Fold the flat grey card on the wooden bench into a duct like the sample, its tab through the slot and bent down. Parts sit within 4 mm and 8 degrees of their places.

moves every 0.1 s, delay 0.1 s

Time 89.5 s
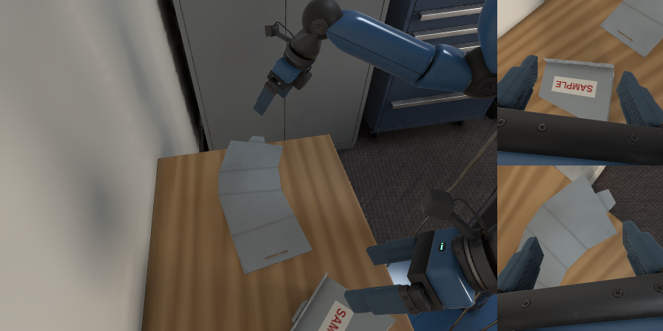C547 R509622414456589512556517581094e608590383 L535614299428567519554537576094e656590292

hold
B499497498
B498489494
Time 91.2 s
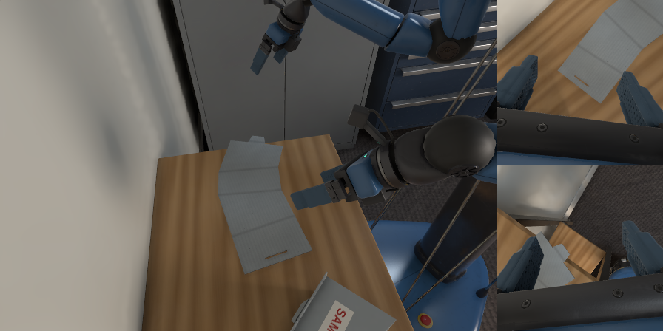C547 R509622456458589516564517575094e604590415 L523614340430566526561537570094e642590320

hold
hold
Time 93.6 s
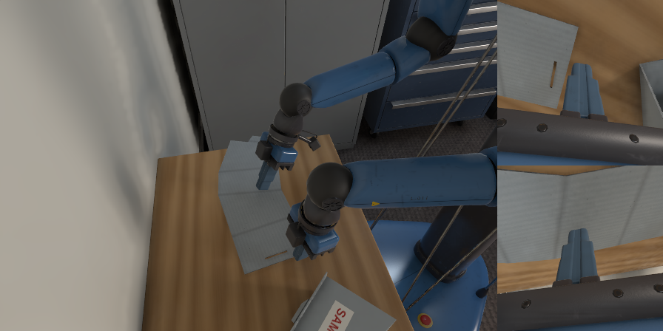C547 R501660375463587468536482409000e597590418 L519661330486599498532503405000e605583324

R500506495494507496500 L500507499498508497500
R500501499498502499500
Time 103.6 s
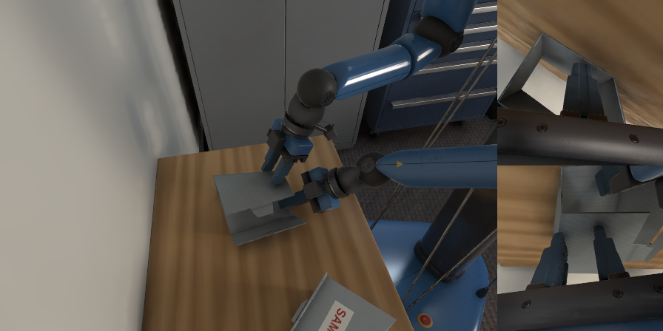C547 R507645374460590485541503409033e601590420 L512665367419558508521540411000e619587331

R499506501500500498500 L504496500
R499505501 L509490500501501498500
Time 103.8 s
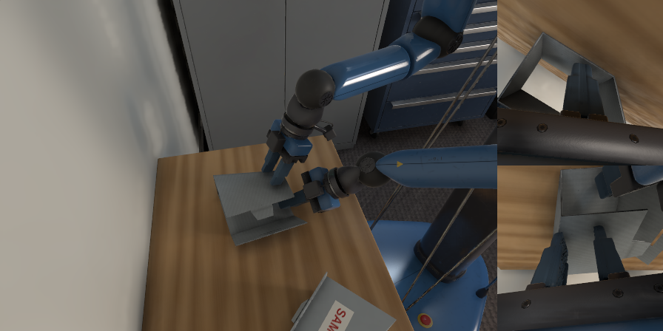C547 R507646374461591484541502409033e601590420 L513664367419559508521540411000e619587331

R499504500501500500500 L520485498501502496500
L528485493502502494500
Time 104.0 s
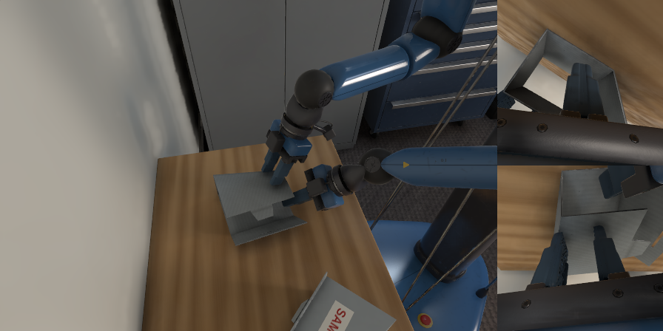C547 R507646375461591485541503409033e600590420 L515661367421560509521541411000e623588329

L527489479502501493500
L521492464502501492500
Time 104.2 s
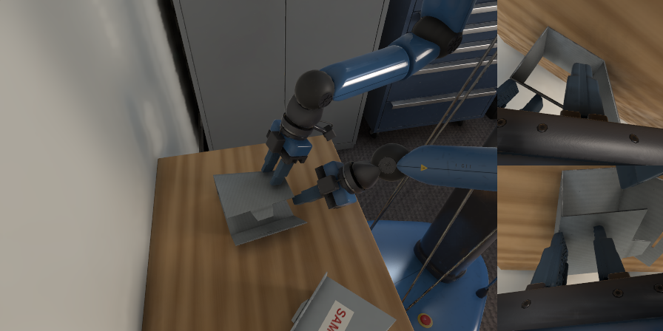C547 R507646375461591486541503409033e600590420 L522658364424564511522541411000e631589325

L517495457502501492500
L512496457502501492500
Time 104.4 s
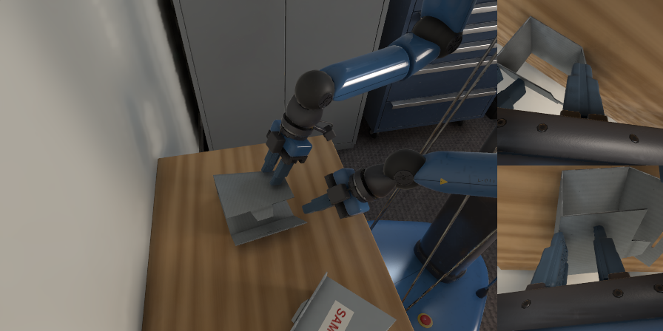C547 R507646375461591486541503409033e600590420 L527657353429569513524541412000e640590320

L498496463503502490500
L482496470503504488500
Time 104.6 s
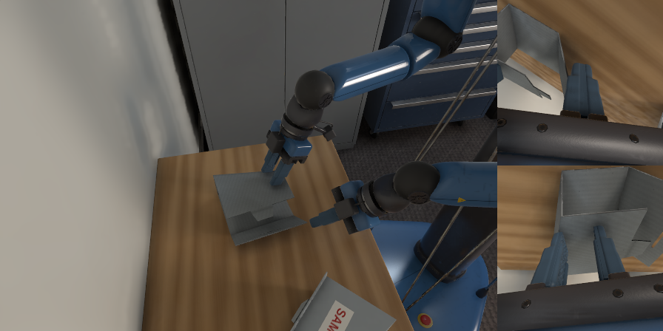C547 R507646374461591486541504409033e600590420 L528656344435574515526541412000e641590320

L470495476503505489500
L464496481503504491500
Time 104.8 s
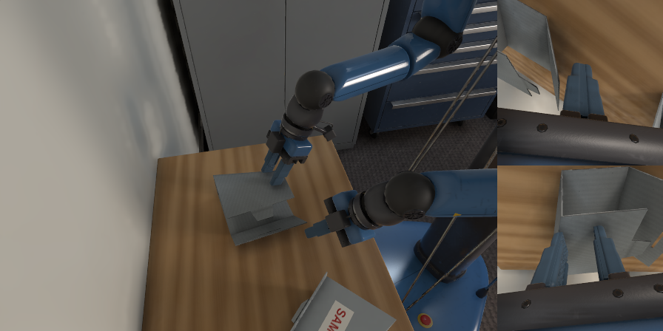C547 R507646375461591486541503409033e600590420 L522655339442579520526541412000e633590321

L461495487502503493500
L463493494501502495500
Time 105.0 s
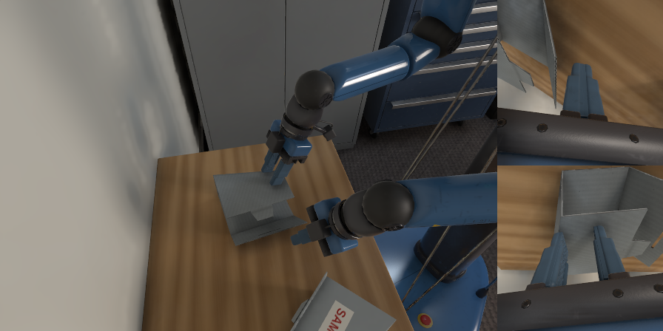C547 R507646375461591486541503409033e600590420 L515654336446581522526541413000e628589321

L473490504
L483487513500500499500
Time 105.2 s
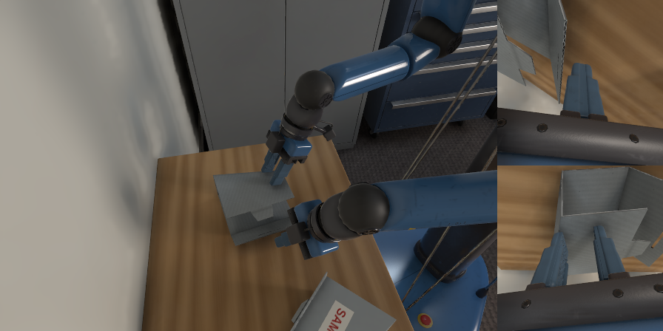C547 R507646374461591486541503409033e600590420 L508652336448582523526541413000e618587320

L491486517
L495487517
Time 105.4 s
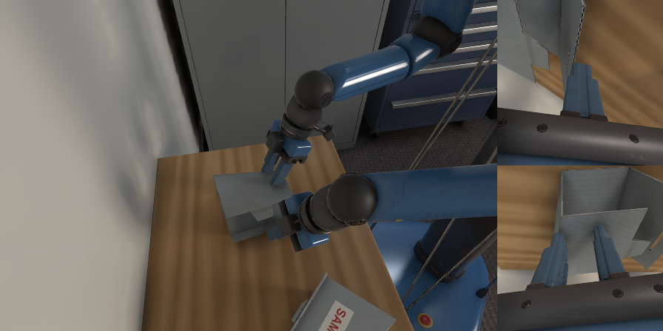C547 R507646374461591486541504409033e600590420 L505648340449583523526541413000e613586322

L498493511
hold
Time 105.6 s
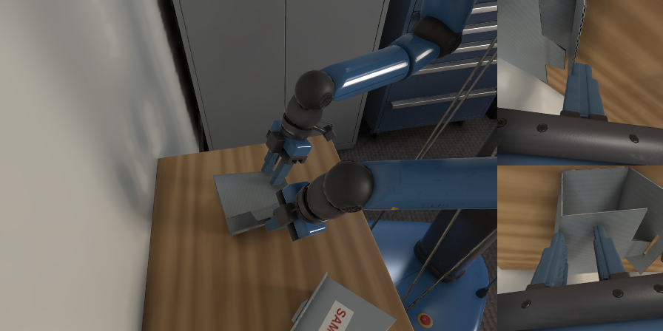C547 R507646375461591486541503409033e600590420 L505647343449583523526541412000e613586322

L499500500
hold
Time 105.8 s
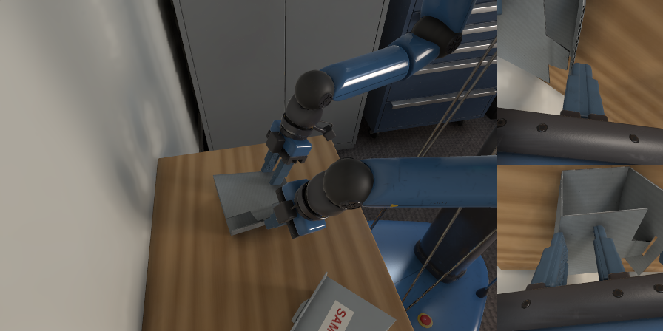C547 R507646375461591486541503409033e600590420 L505647343449583523526541412000e613586322

hold
hold
hold
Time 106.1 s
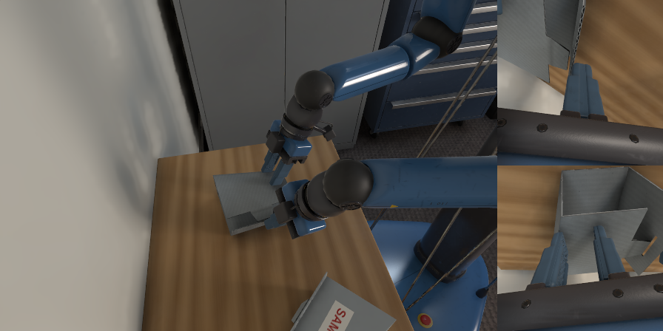C547 R507646374461591486541503409033e600590420 L505647343449583523526541413000e613586322

L498500501
hold
hold
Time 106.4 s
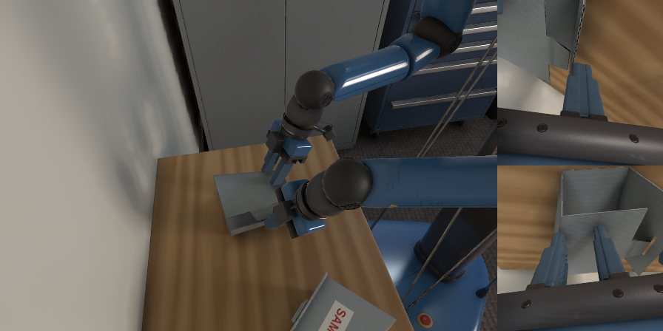C547 R507646375461591486541504409033e600590420 L504646343449583523526541413000e613586322

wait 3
L499500502
L498499503
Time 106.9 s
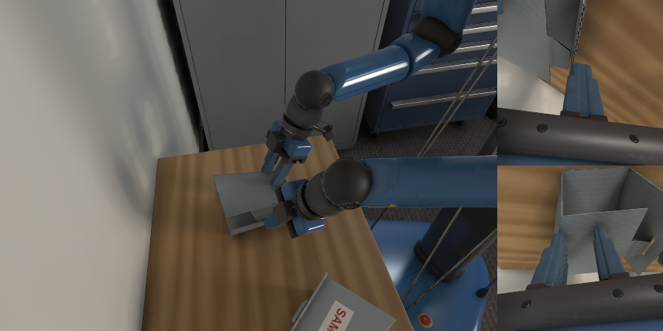C547 R507646374461591486541504409033e600590420 L504646343449583523526541413000e613586323

L498499504
L498499504
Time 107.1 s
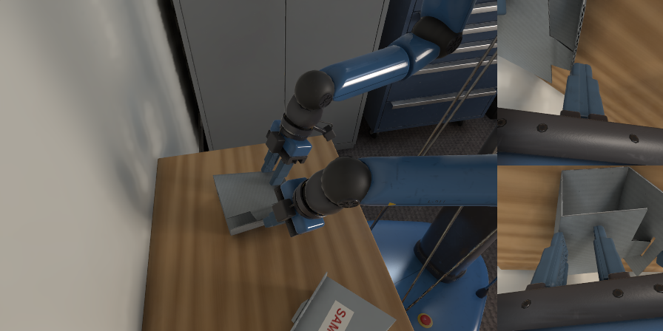C547 R507646374461591486541504409033e600590420 L504646344449583523526541413000e612586323

hold
hold
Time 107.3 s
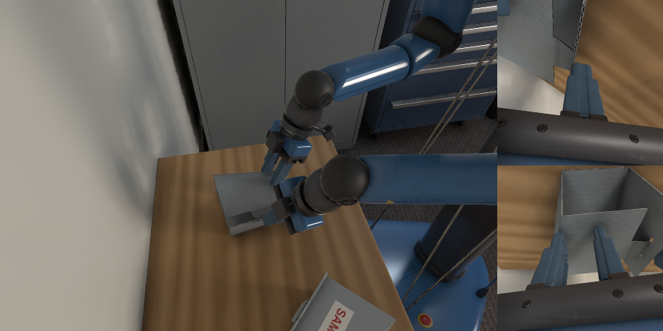C547 R507646375461591486541503409033e600590420 L504646345449583523526541413000e612586323

hold
R500504501499500499500 L498499504
R500505501498500499500 L497498507
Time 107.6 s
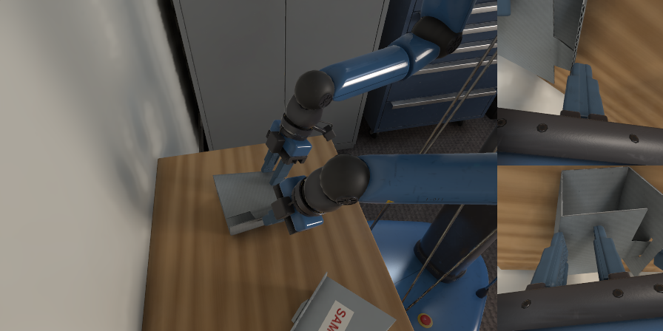C547 R507646375461591486541503409033e600590420 L504646345449583523526541413000e612586323

R500505501497500499500 L496498510
R500506501497500499500 L496498512
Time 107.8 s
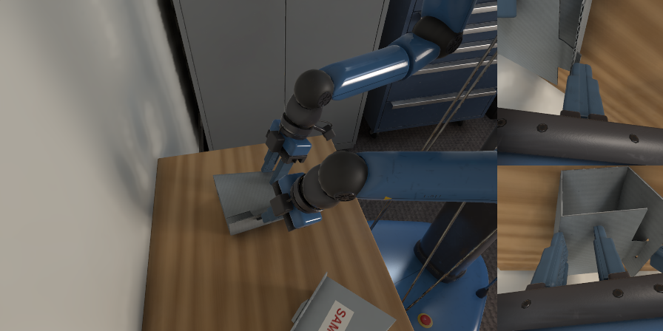C547 R507646375461591484541502409033e600590420 L503645347449583523526541413000e612585323

L495498513
R500506501499500499500 L495499513
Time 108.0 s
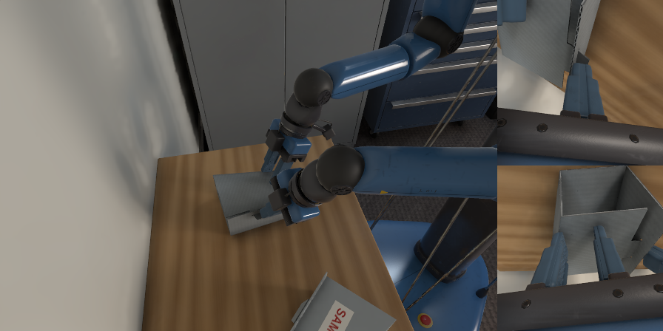C547 R507646375461590482541500409033e601590420 L502645349449583523526541412000e611585324

L495499510
L497500506
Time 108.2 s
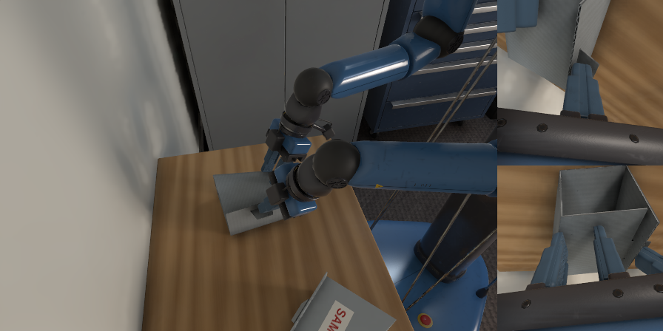C547 R507646375461590482541500409033e601590420 L501644352449583523526541412000e609584325

hold
R500507500 L498502502
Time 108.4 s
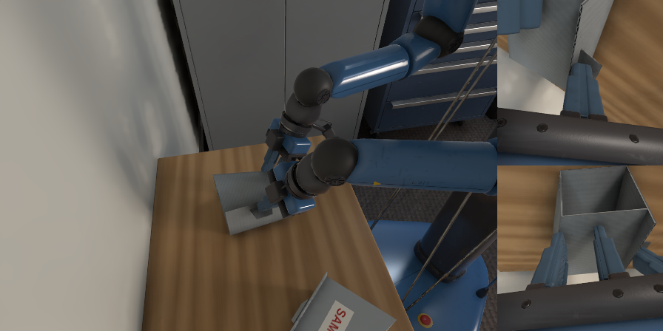C547 R507646375461590482541500409033e601590420 L501644353449583523526541412000e609584326

L498504501501500500500
L499507499502500500500
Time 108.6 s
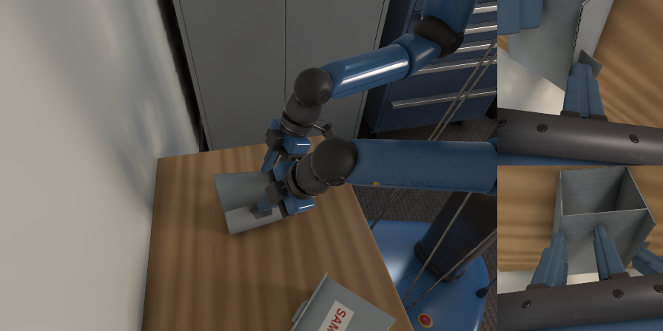C547 R507646375461590482541500409033e601590420 L501645353448582523526541413000e609584326

L500509496
L501510493
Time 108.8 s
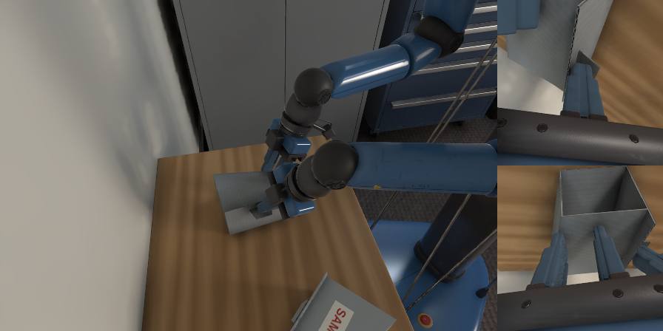C547 R507646375461590482541500409033e601590420 L501646352448582524526542413000e609584325

L501509492
L502511494
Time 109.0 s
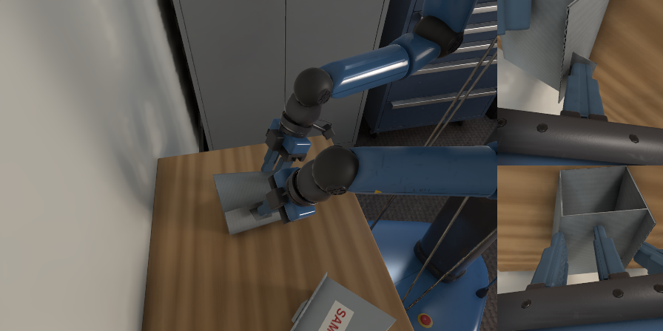C547 R507646375461590482541500409033e601590420 L501648351448582525526543413000e609584325

L500511498
L499511502
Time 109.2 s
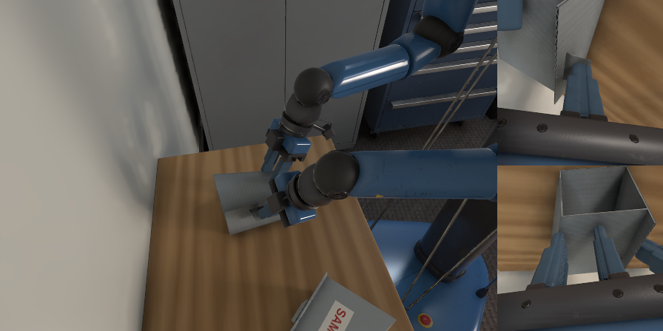C547 R507646375461590482541500409033e601590420 L501648350448582525526543413000e609584325

L498510506
L497506507
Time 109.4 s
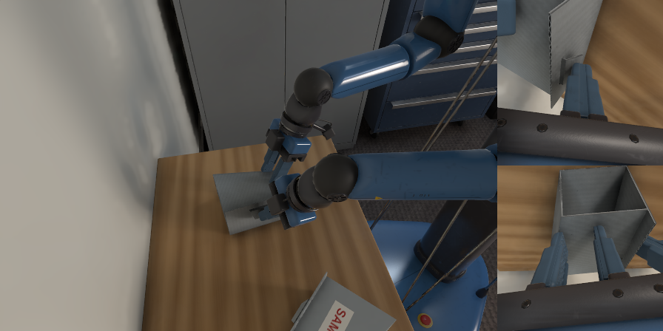C547 R507646375461590482541500409033e601590420 L501651351448582525526542413000e608584325

L498502505
L498500503
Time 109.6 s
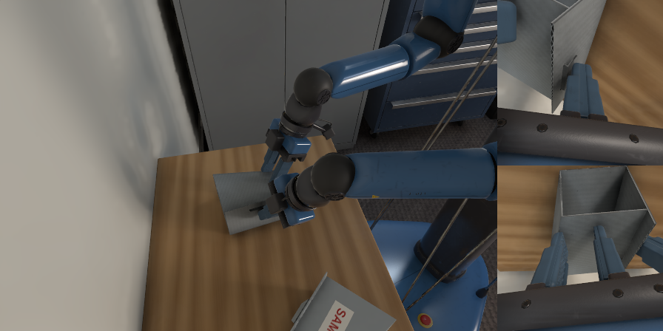C547 R507646375461590482541500409033e601590420 L501651352448582524526542413000e608584325

hold
hold
hold
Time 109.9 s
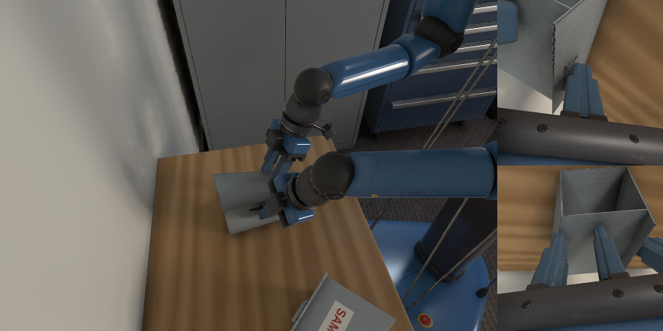C547 R507646375461590482541500409033e601590420 L501652352448582524526542413000e608584325

L498501502
hold
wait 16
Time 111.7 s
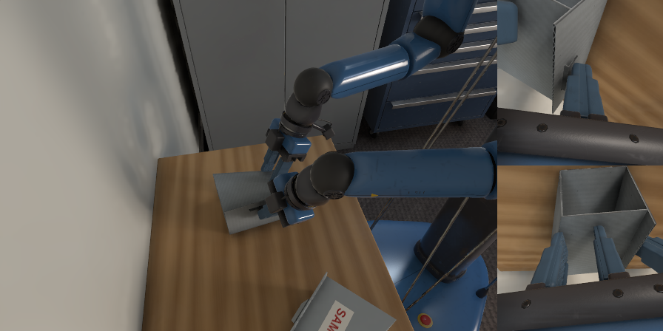C547 R507646375461590482541500409033e601590420 L501652352448582524526542413000e607584325

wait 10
L501500493
R501505500 L505497483500500500540
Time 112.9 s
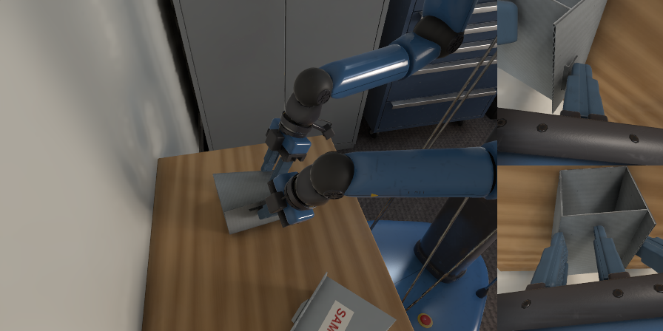C547 R507646375461590482541500409033e601590420 L501652352448582524526542413000e607584325

R502497500 L512488479500500500540
R504487502499500499540 L520479480501500500540
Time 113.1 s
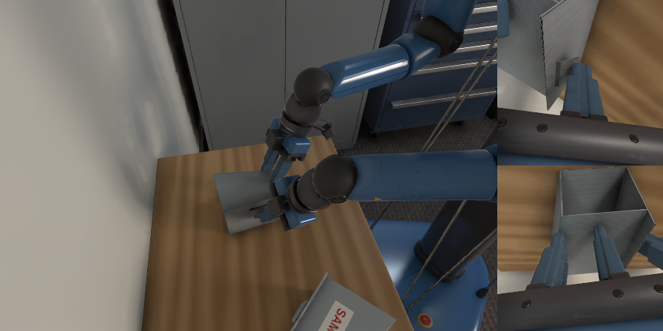C547 R507646375461590482541500409033e601590420 L502651349448582524526542413000e609585324

R508475508499500500540 L524471482500500500540
R513469516500500500540 L526467485500500500540
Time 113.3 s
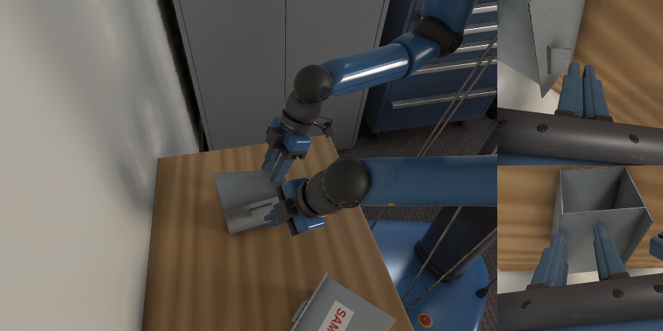C547 R507642376462591482541499409033e603590421 L507645343449582525526542413019e619588322

R514468521500500500540 L527465487500500500540
R514470523500500500540 L527466488500500500540
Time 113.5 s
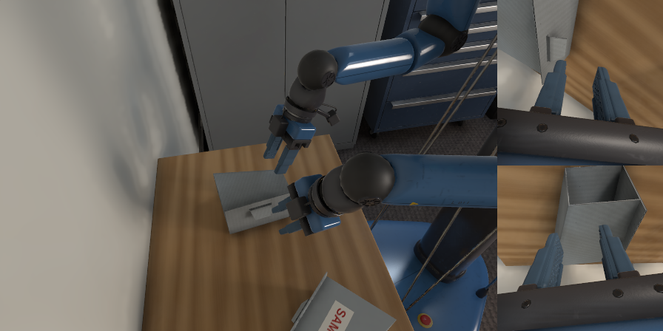C547 R510637379462591482541499409051e605590422 L511639341449582525526542413040e622588321

R513471522500500500528 L525466488500500500539
R512473520 L523469488
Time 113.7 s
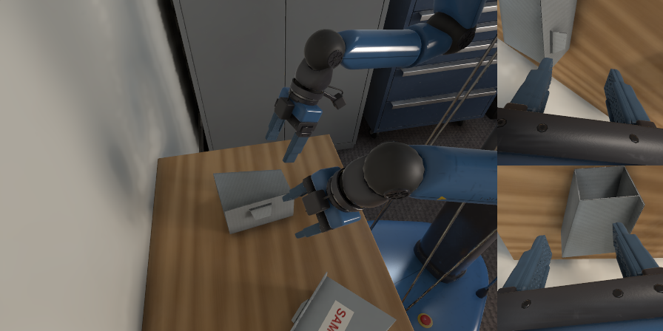C547 R513630384462591481541499409080e609589423 L518632338448582525526542413069e628589320

R508484513 L514481492
R502495504
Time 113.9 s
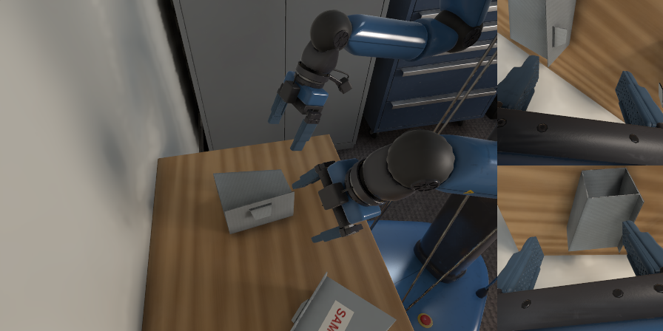C547 R517623389462590481541499409094e613589424 L524624335448582525526542413094e633590320

R500500500 L500499500
hold
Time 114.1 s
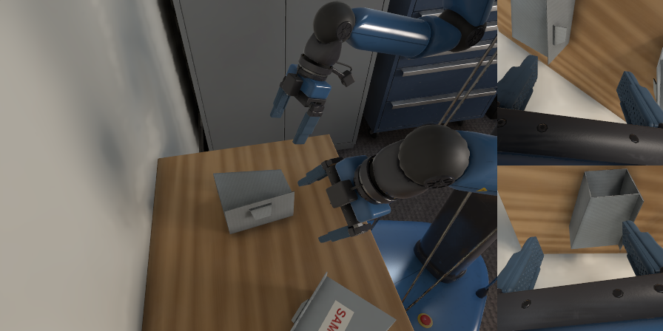C547 R517623389462591481542499409094e613589424 L524623335448582525526542413094e633590320

hold
hold
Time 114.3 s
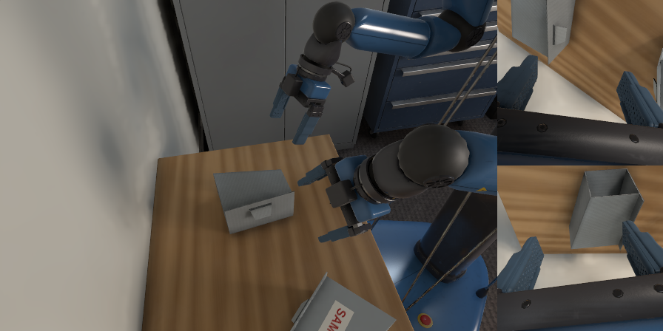C547 R517623389462591481541499409094e613589424 L524623335448582525526542413094e633590320

hold
hold
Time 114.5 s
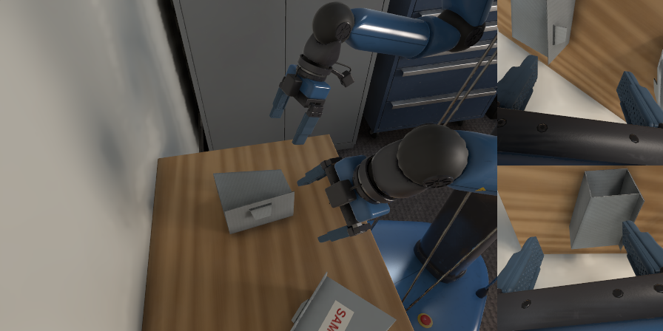C547 R517623389462591482541499409094e613589424 L524623335448582525526542413094e633590320

hold
L500500500
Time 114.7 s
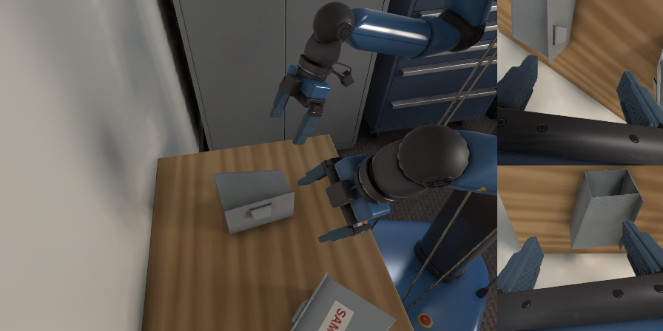C547 R517623389462591482541499409094e613589424 L524623335448582525526542413094e633590320

hold
hold
hold
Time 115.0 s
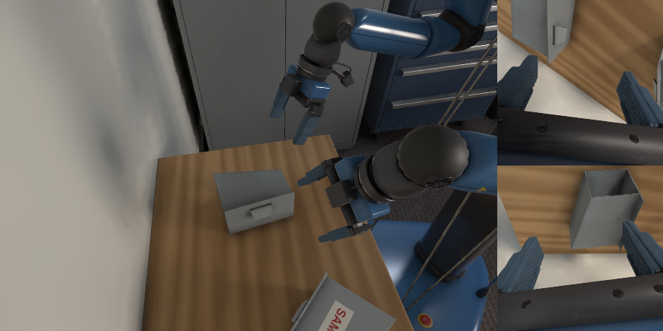C547 R517623389462591482541499409094e613589424 L524623335448582525526542413094e633590320

hold
hold
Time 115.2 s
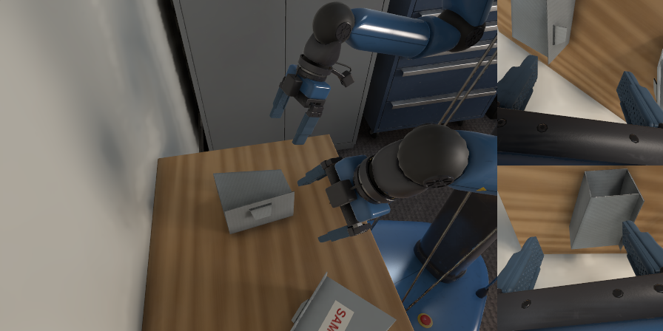C547 R517623389462591482541499409094e613589424 L524623335448582525526542413094e633590320

hold
hold
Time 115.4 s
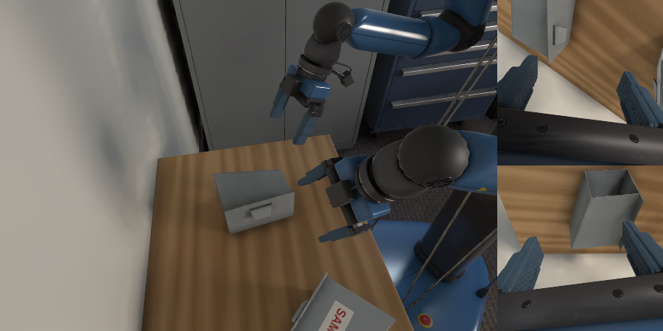C547 R517623389462591482541499409094e613589424 L524623335448582525526542413094e633590320

hold
hold
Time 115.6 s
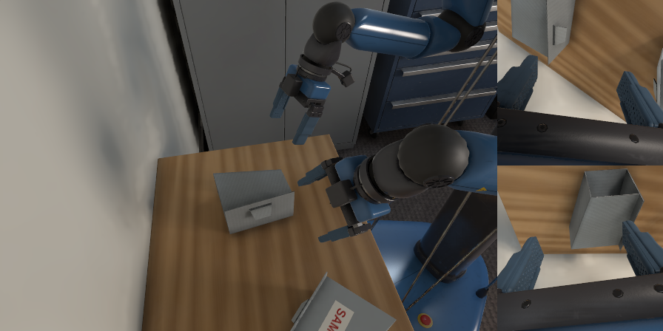C547 R517623389462591482541499409094e613589424 L524623335448582525526542413094e633590320

done
